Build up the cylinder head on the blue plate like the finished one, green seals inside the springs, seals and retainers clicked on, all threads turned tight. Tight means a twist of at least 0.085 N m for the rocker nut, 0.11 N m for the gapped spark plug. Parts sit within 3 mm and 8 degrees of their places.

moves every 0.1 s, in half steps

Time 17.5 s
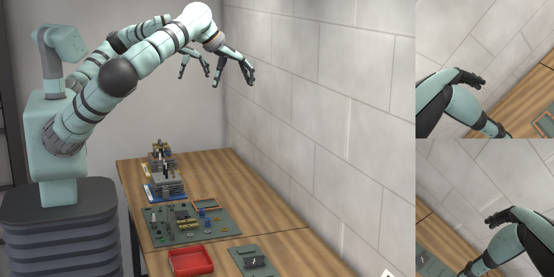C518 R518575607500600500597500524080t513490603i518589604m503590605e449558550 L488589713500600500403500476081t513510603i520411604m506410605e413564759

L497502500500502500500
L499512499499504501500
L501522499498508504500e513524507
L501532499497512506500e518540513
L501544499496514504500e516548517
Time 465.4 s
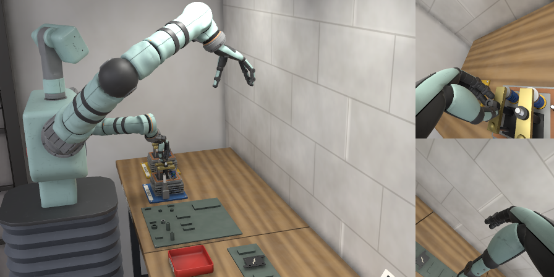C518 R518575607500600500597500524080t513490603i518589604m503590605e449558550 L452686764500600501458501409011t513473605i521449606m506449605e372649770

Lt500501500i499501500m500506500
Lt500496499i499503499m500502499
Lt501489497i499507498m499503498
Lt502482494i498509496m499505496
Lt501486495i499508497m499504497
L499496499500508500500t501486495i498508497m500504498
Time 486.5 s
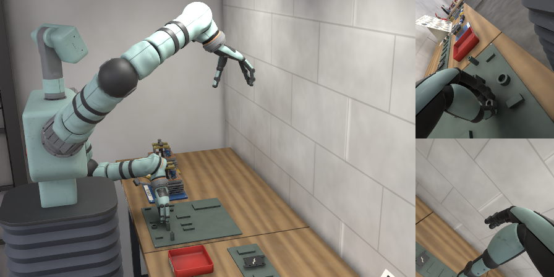C518 R518575607500600500597500524080t513490603i518589604m503590605e449558550 L456715684500600500459500591007t513471605i521452605m505452606e380682727

L500476511500490500500
L498476521500482500500e486502500
L496476531500472500500
L496476537500466500500
L496476540501464499500
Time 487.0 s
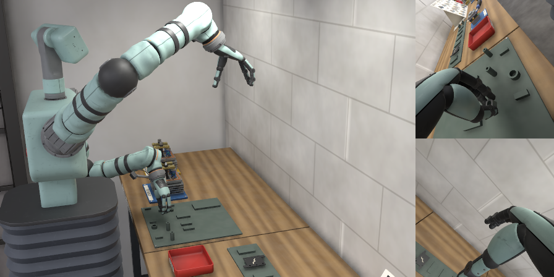C518 R518575607500600500597500524080t513490603i518589604m503590605e449558550 L456709691500600500439500579007t513471605i521452605m505452606e376682727

L496476540500462500500
L499476540500462500500e476504489
L497478538501464501500e481504485
L497478538501464501500
L497476538501462499500
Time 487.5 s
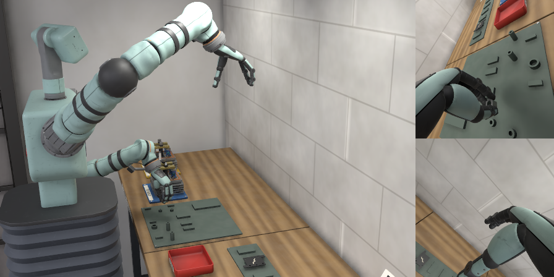C518 R518575607500600500597500524080t513490603i518589604m503590605e449558550 L456703702499600500415500552007t513471605i521452605m505452606e370682725

L496476540501462499500
L496478540500464500500
L497478538500464500500
L497478538500464500500e495506477
L497480538500464500500e498504486
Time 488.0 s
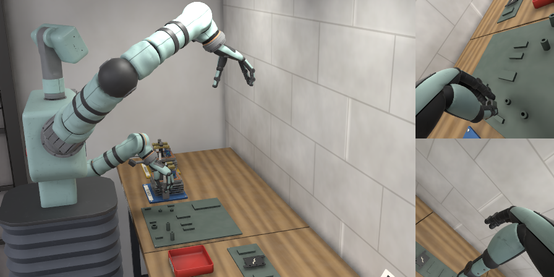C518 R518575607500600500597500524080t513490603i518589604m503590605e449558550 L456697712500600499402500519007t513471605i521452605m505452606e367683721

L496480540503462500500e498498510
L496478540503462500500e503498509
L496478540500464500500
L497478538500464500500e510502490
L497478538501462499500e510498507
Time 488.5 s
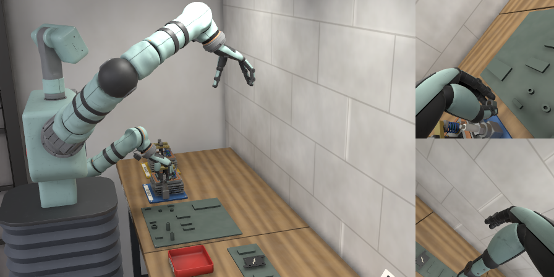C518 R518575607500600500597500524080t513490603i518589604m503590605e449558550 L455692723500600499401500483007t513471605i521452605m505452606e368683721

L497480538501462499500e511498506
L497480538501464501500e515500505
L497478538501464501500e518498510
L496480540500464500500e520500503
L496480540500462500500e521500505
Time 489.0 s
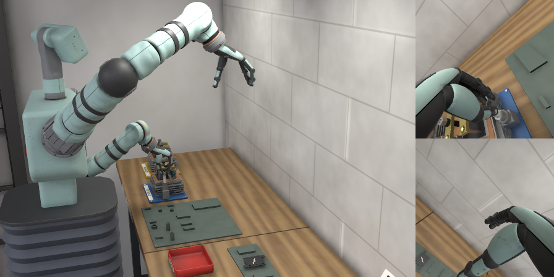C518 R518575607500600500597500524080t513490603i518589604m503590605e449558550 L455687734500600499413499450007t513471605i521452605m505452606e372683723

L497480538500462500500e524500502
L497480538503464500500t501488496i498507498e527500497
L497482538501464501500e527498502
L497484538500462500500e528496506
L497484538500464500500e527496511
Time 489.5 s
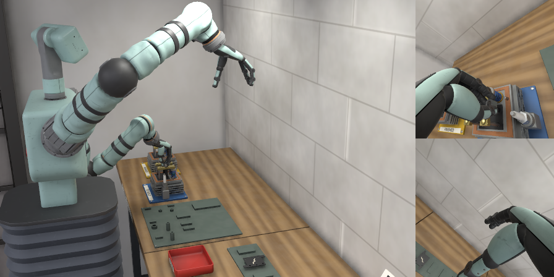C518 R518575607500600500597500524080t513490603i518589604m503590605e449558550 L455683745500600499437499423007t513471605i521452606m505452606e379682724

L497484538501464501500e528496512
L496486537503466500500e525494506
L498494527501474499500e517496500
L498500518500482500500e511498497
hold
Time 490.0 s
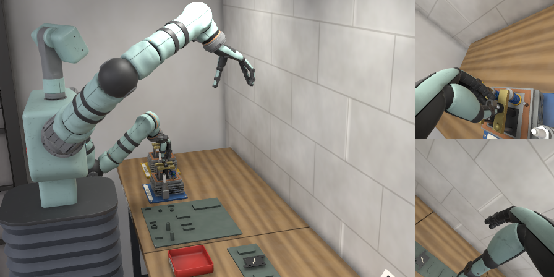C518 R518575607500600500597500524080t513490603i518589604m503590605e449558550 L455682753500600499458499409007t513471605i521452606m505452606e385681725

L497498503
hold
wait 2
L499502499
L499504499501498499500
L499504501
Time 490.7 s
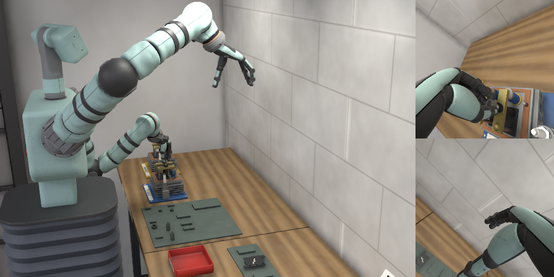C518 R518575607500600500597500524080t513490603i518589604m503590605e449558550 L455682753500600500458500409007t513471605i521452606m505452606e384681725

L497504503500500500500
L496504501
L497506500
hold
Li498508497m500506498
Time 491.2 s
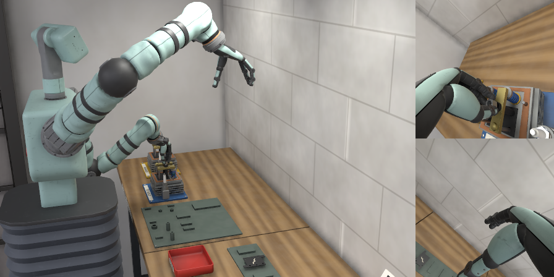C518 R518575607500600500597500524080t513490603i518589604m503590605e449558550 L455684753500600500458500409007t513471605i521452606m505452605e383681726

hold
hold
L499498501500546500500t502484494i497510496m500508496
L499500501499592499500t502482493i497511495
L497498500499610499500
L497498500499612501500t503481493i497510496
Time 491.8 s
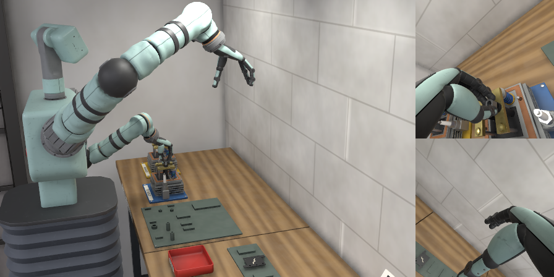C518 R518575607500600500597500524080t513490603i518589604m503590605e449558550 L455684753500600500417500445006t512471605i521453605m506451606e369674745

L497498500500610500500m499509496
L499498499499610499500t503482493e474448560
L499496499499610499500e501456548
L499496499499610499500e524460543
L499496499499610499500
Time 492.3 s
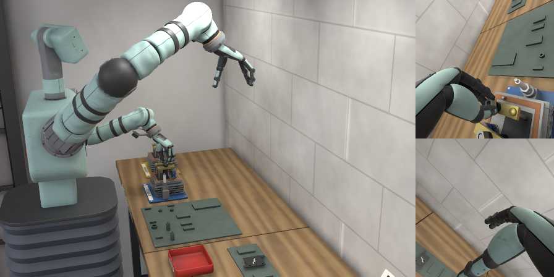C518 R518575607500600500597500524080t513490603i518589604m503590605e449558550 L455685753499600500411499545006t513471604i520452606m505452606e365660762

L499496499500608500500e561464533
L499496499501608499500
L499496499500610500500
L497496497500610500500e587462517
L497496497500608500500t501487496i498508497m500507497
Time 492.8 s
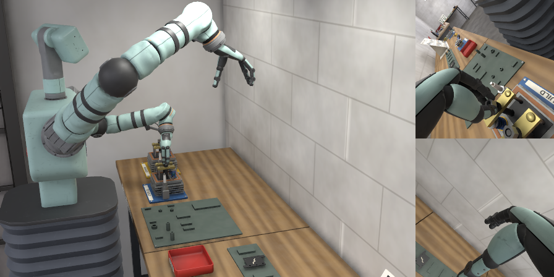C518 R518575607500600500597500524080t513490603i518589604m503590605e449558550 L455685753500600500494500600006t513471604i520452606m505452606e385649769

L497496497501608499500t500495499i499503499m500502499
L499496499501594499500t500501500i500499500m500499500
L499496499501516501500i500499500m500498500
L497496497501434501500t500501500i500498500m500498500
L496496498500398500500t500502500i500498500m500497500
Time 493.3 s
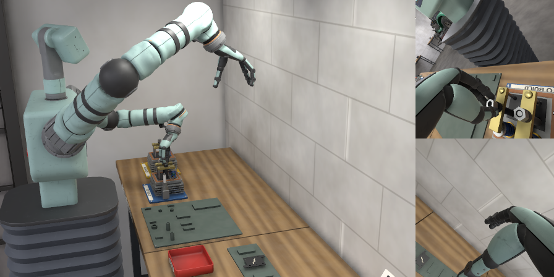C518 R518575607500600500597500524080t513490603i518589604m503590605e449558550 L455684753499600500529500596011t512474605i520450606m505451606e393644771

L496498501500390500500t500504500i500494500m500493500e415540492
L496498501500388500500t501505499
L499498499501388499500e414536482
L500498497501390499500t500501500
L499496499499390499500e431532474
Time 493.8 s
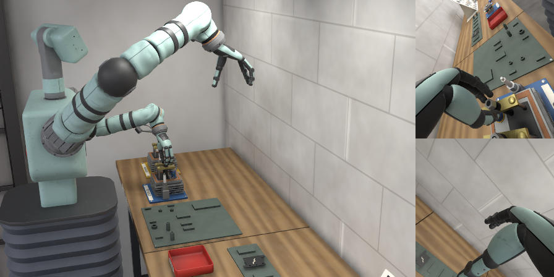C518 R518575607500600500597500524080t513490603i518589604m503590605e449558550 L455685753499600501432499573022t513479604i520444606m505444606e370653767

L499496499499392499500
L499498499501392499500t500499500e464532468
L499498499501390499500e487542460
L499498499500390500500
L499498499500390500500e535556447
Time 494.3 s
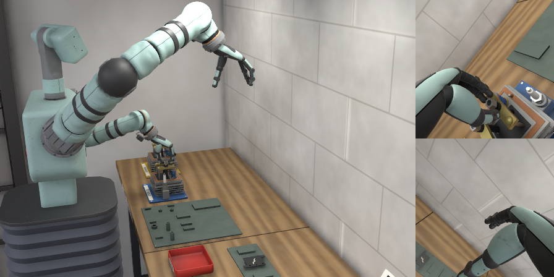C518 R518575607500600500597500524080t513490603i518589604m503590605e449558550 L455685753499600499403499478021t513478605i520444606m505444606e363663758

L500496497503390500500
L500496497503390500500e582572400
L500496497501398501500
L497498494503438503500
L497498494503480503500
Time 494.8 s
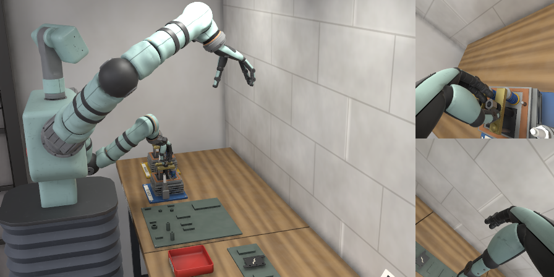C518 R519575607500600500597500524080t513490603i518589604m503590605e449558550 L455684753501600499457500410021t513478605i520444606m505444606e380679734

hold
hold
hold
hold
L499498501
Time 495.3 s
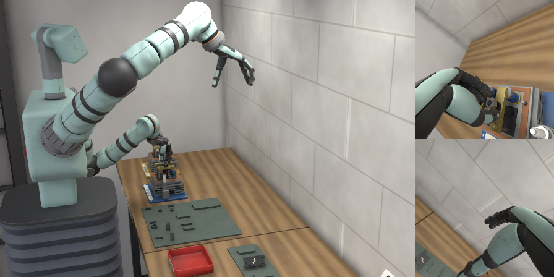C518 R518575607500600500597500524080t513490603i518589604m503590605e449558550 L455684753500600500458500409021t513478605i520444606m505444606e381679734

Lt500497500i500505500m500504500
Lt500494500i500507500m500506500
L497498500i500507499m500506499
Lt500495500i500508499m500506499
Lt500495500i500502500m500506500
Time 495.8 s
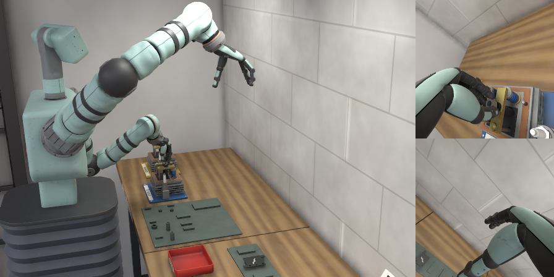C518 R518575607500600500597500524080t513490603i518589604m503590605e449558550 L455684753500600500458500409010t513473605i520450606m505450605e381679734

Lt500500499
Lt500498499i499503499m500501500
Lt500491497i499507498m500502498
Lt501485496i498510497m500504497
Lm500505497
L497498500500506500500t501486496i498509497
